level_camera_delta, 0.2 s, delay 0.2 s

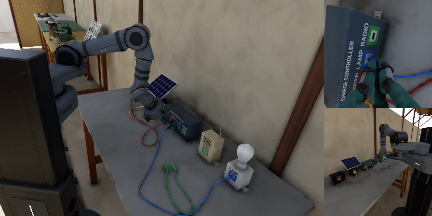R 98 632 955, 58 77 29, 4 33 -94, 8. Base. Camera 690, 3 48 88, 100 -7 0

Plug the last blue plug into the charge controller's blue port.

R517499506501500497492 B500500500
